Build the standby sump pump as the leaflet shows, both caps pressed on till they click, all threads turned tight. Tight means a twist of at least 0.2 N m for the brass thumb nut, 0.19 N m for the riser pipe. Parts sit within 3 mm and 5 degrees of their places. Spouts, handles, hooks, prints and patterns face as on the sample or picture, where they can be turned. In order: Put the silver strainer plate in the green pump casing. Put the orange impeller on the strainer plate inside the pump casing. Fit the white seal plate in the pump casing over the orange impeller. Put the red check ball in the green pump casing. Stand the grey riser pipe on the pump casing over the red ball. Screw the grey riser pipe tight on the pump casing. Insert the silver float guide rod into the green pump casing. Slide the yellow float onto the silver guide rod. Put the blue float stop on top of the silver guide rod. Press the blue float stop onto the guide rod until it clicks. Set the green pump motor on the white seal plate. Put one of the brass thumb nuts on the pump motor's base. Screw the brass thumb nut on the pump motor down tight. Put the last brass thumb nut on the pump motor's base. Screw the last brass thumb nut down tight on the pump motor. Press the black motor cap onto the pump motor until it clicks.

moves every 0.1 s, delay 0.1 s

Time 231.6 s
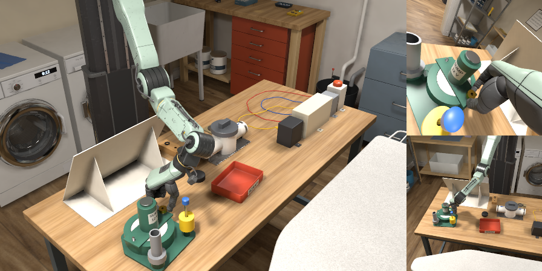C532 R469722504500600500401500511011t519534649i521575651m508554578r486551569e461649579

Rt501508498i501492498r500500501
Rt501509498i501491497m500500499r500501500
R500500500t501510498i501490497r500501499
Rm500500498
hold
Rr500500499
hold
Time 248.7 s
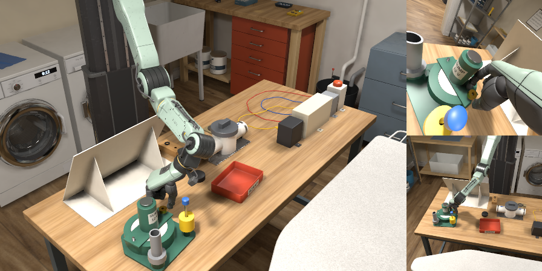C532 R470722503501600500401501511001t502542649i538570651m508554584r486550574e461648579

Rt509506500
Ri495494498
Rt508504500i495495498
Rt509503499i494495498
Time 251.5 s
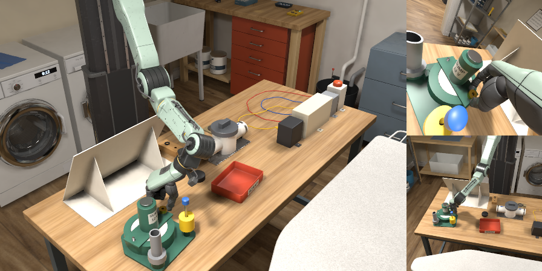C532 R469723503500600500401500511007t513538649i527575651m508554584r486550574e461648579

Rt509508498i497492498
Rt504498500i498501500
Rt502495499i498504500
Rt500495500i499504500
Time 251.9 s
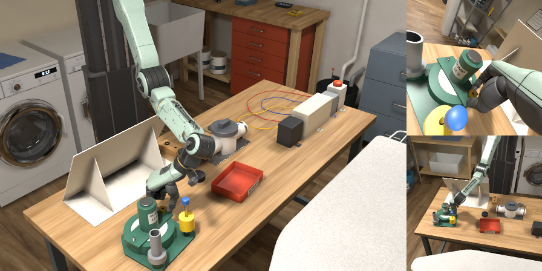C532 R470723503500600500401501511012t521535648i521578651m508554584r486550574e461648579

Rt495497500i505502500
Rt487502500i512498500
Rt482507500i516493500
Rt485509500i514492500
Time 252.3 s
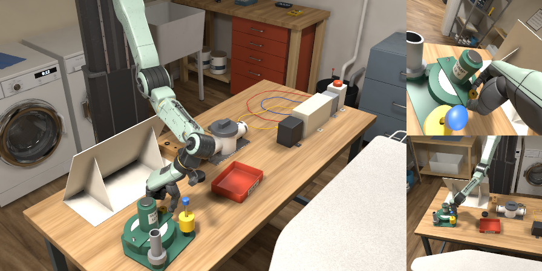C532 R470722503501600500401501511014t512533648i529579651m508554584r486550574e461648579

Rt494509500i506491500
Rt503510500i499491499
Rt508510499i494490498
Rt508506500
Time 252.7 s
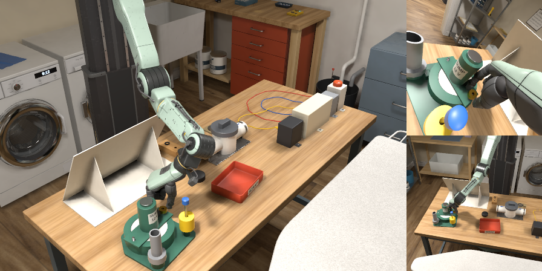C532 R470723503501600500401501511000t504543649i537569651m508554584r486550574e461648579

Rt507504500i495494498
Rt508503499i495494497
Rt510503499i494495497
Rt511503498i493495497
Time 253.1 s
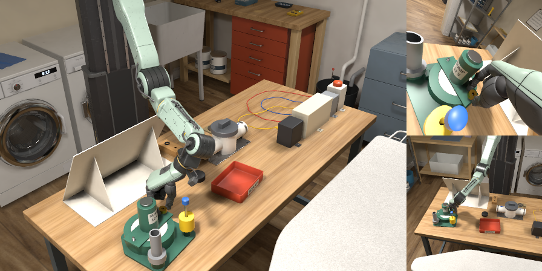C532 R470723503501600500401501511001t506542649i534571651m508554584r486550574e461648579

Rt512504498i492495497
Rt512505498i492494498
Rt512507498i493492498
Rt511508498i496491498
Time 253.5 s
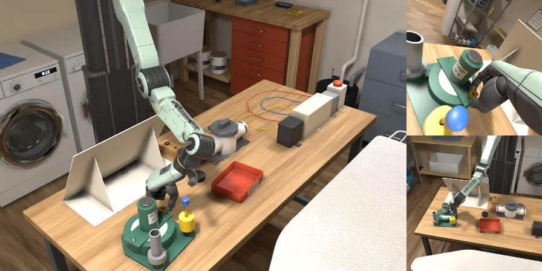C532 R469723503500600500401500511009t516536649i523576651m508554584r486550574e461648579

Rt506499500i497500500
Rt503497500i499502500
Rt501495499i499504499
Rt497497499i502502499
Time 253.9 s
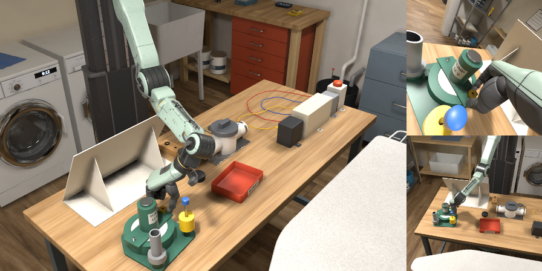C532 R470722503500600500401500511013t521534649i520579652m508554584r486550574e461648579

Rt490500500i509500500
Rt483505500i515495500
Rt483509500i516492500
Rt490509500i509491499
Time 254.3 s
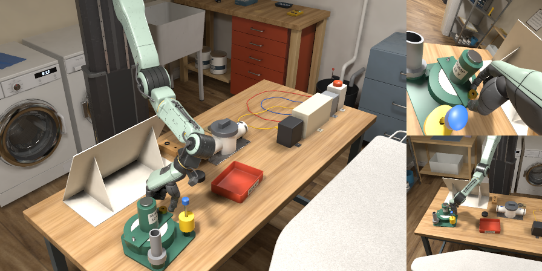C532 R470722503501600500401501511012t508534649i532578651m508554584r486550574e461648579

Rt499510500i501491499
Rt506510499i495490498
Rt508509499i494491498
Rt508504500i496494499
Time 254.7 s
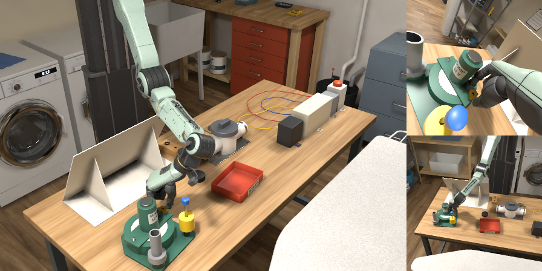C532 R470723503501600500401501511000t504544648i536569651m508554584r486550574e461648579

Rt508503500i495495498
Rt509503500i495495498
Rt510503498i493495497
Rt511504498i493495497
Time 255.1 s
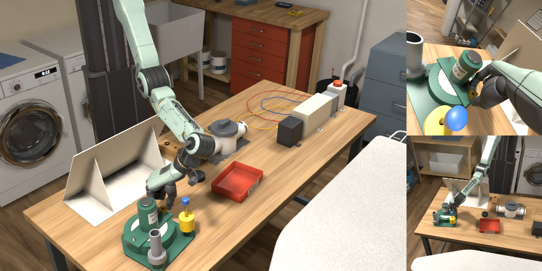C532 R469722503500600500401501511003t508541649i532572651m508554584r486550574e461648579

Rt511505498i492494498
Rt511506498i493493498
Rt510507498i495492498
Rt508508498
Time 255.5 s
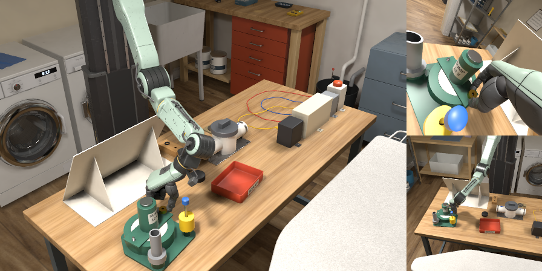C532 R469723503500600500401500511008t517537649i523576651m508554584r486550574e461648579

Rt503498500i498502500
Rt502495500i499505500
Rt500495500
Rt493497500i506502500
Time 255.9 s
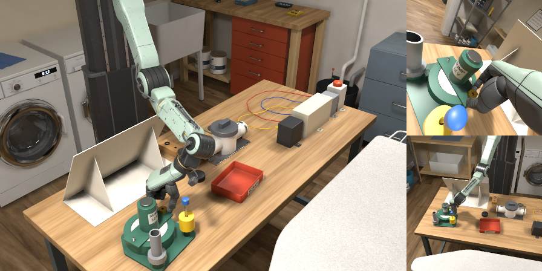C532 R470722503501600500401501511015t521533649i520580651m508554584r486550574e461648579

Rt485502500i513497500
Rt482508500i517493500
Rt487510499i513491499
Rt496510499i505491499
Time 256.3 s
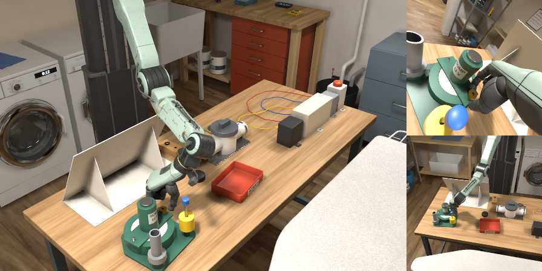C532 R470722503501600500401501511010t505536649i535576651m508554584r486550574e461648579

Rt504510499i497491498
Rt508509499i494490498
Rt508505500i495493498
Rt507503500i495494498
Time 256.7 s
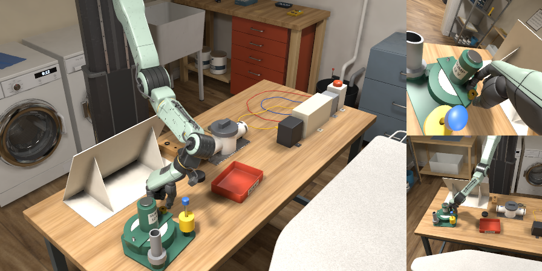C532 R470723503501600500401501511000t505544648i536569651m508554584r486550574e461648579

Rt508503500i494495498
Rt510503499i494496498
Rt511503499i493495498
Rt513504498i493495497
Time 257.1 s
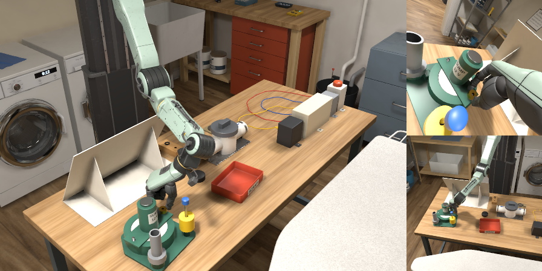C532 R469722503501600500401501511003t507541648i532572651m508554584r486550574e461648579

Rt512505498i492494497
Rt512507497i493492497
Rt510508498i496491498
Rt505499500i498500500
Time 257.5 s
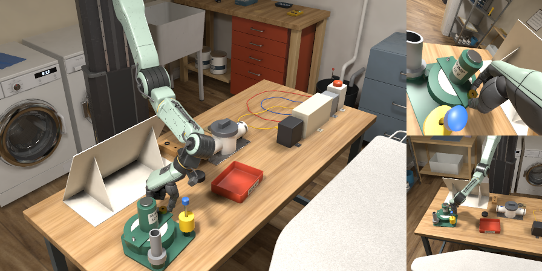C532 R469723503500600500401500511010t517536648i521577651m508554584r486550574e461648579

Rt503496500i500503500
Rt501495500i500504500
Rt496497500i503502500
Rt488501500i510499500
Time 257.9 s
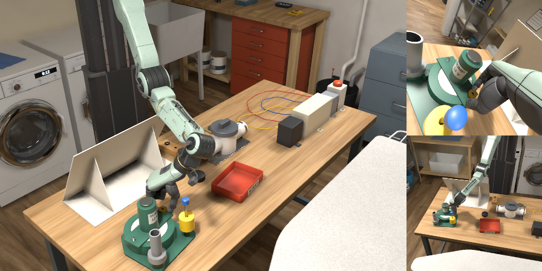C532 R470722503501600500401501511016t520532649i521580651m508554584r486550574e461648579

Rt483506500i516494500
Rt484509500i515492500
Rt492509499i508491499
Rt501510499i500491498
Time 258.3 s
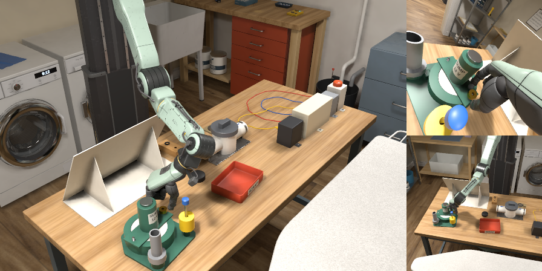C532 R470722503501600500401501511005t502539649i538573651m508554584r486550574e461648579

Rt507510499i495490498
Rt508506500i494493498
Rt507504500
Rt508504500i495495498
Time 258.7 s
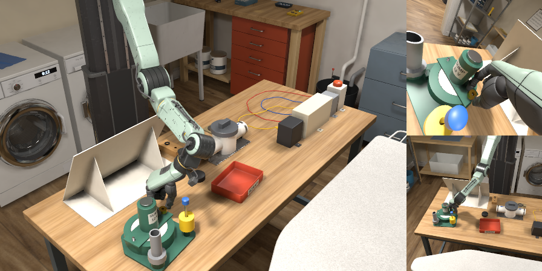C532 R470722503501600500401501511000t505543648i535569651m508554584r486550574e461648579

Rt509504499i495495498
Rt510503499i493495498
Rt511504498i492495497
Rt511505498i492494497
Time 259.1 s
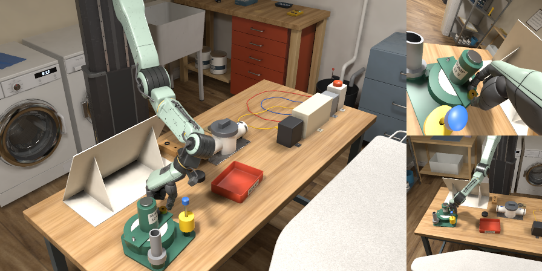C532 R469722503500600500401501511004t510540649i530573651m508554584r486550574e461648579

Rt511506497i493493497
Rt510508498i496492498
Rt505499500i497500500
Rt503497500i499503500
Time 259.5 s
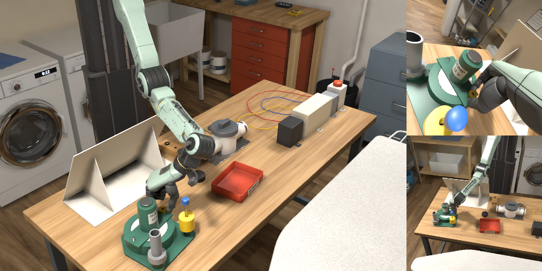C532 R469723503500600500401500511009t519536649i521576651m508554584r486550574e461648579

Rt501495500i499504500
Rt498496500i501503500
Rt491498500i507501500
Rt484504500i514496500
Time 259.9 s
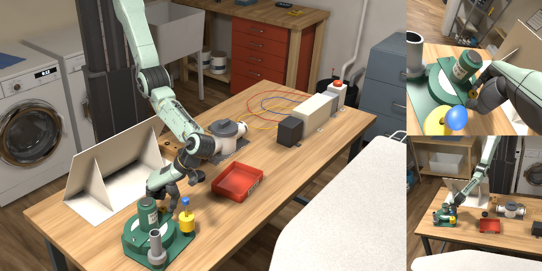C532 R470723503501600500401501511016t518532649i522580651m508554584r486550574e461648579

Rt482508500i516492500
Rt488510500i511491500
Rt498510499i503491499
Rt506510499i496491498
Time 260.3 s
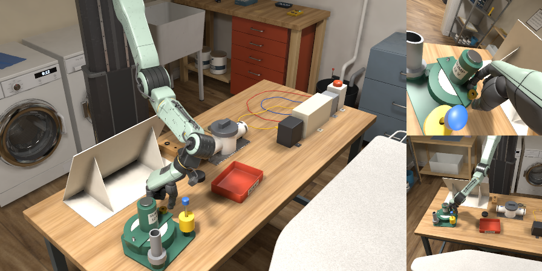C532 R470723503501600500401501511004t501539649i538572651m508554584r486550574e461648579

Rt508509499i494491498
Rt508504500i495494498
Rt508503500i496494498
Rt509503500i495495498
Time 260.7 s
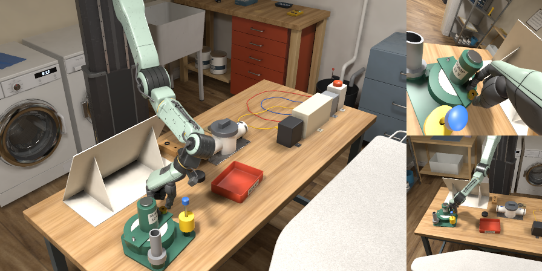C532 R470722503501600500401501511000t505544648i535570651m508554584r486550574e461648579

Rt510503499i494495498
Rt511503498i492495497
Rt513504498i492494497
Rt513505498i493493497
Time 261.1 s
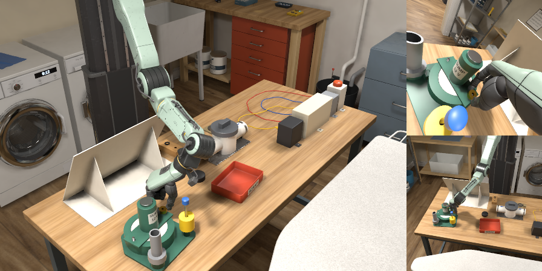C532 R469723503500600500401500511007t511538648i527575651m508554584r486550574e461648579

Rt512507498i495492498
R501500500i497491498
Rt504499500i497501500
Rt502496500i499503500
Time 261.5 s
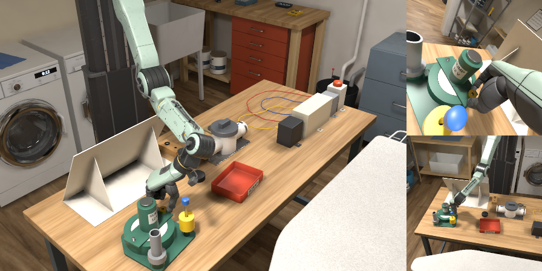C532 R470723503500600500401500511010t520536649i521577651m508554584r486550574e461648579

R500500499t500495499i499504499
Rt495497499i505502499
Rt487501500i512498500
Rt482507500i516493500
